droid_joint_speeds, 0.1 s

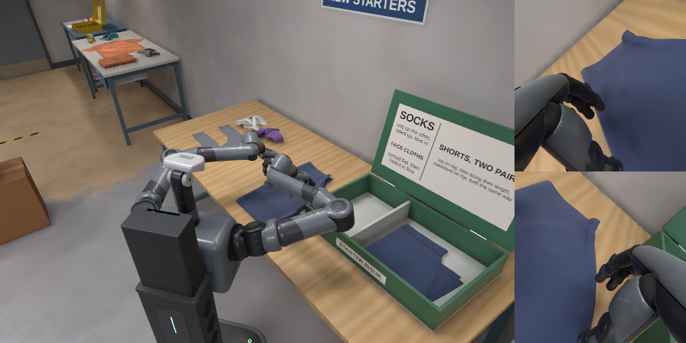R joints 73 88 -64 132 65 -93 101, 534 -273 86, -1 0 -100, 76 -65 -1, 67, tips 16 5 124, 27 88 125, 6 89 124, -16 89 121. L joints 100 31 -82 77 85 -54 33, 666 -115 89, 1 0 -100, -77 64 0, 67, tips 16 -5 123, 27 -88 125, 6 -89 124, -16 -89 121. Torso joints 449. Base. Camera -734 -531 1076, 78 28 -56, 29 -95 -6

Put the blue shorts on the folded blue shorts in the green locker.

[-0.04, 0.01, -0.02, 0.02, -0.04, 0.03, 0.02, 0.30, 0.000, 0.000, 0.000, 0.000, 0.000, 0.000, 0.000, 0.000, 0.000, 0.000, 0.000, 0.000, -0.02, 0.00, -0.01, 0.01, -0.02, 0.02, 0.01, 0.31, 0.000, 0.000, 0.000, 0.000, 0.000, 0.000, 0.000, 0.000, 0.000, 0.000, 0.000, 0.000, 0.000, 0.000, 0.000, 0.00]
